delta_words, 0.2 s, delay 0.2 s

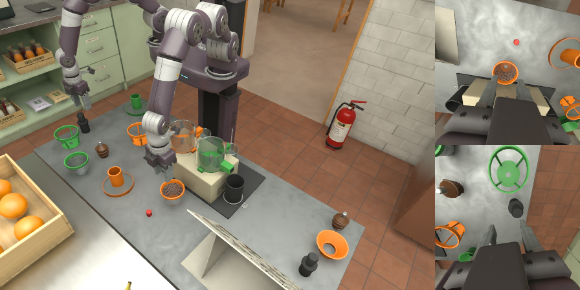R -572 744 1028, 1 100 0, -91 1 42, 52. L -152 726 622, 1 100 0, -77 0 64, 42. Base. Camera 903, 3 68 73, 100 -4 0

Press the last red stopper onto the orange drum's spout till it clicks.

R right 0 tipaway 0 L left 48 down 76 near 40 tipnear 1 tipleft 1 B500500500
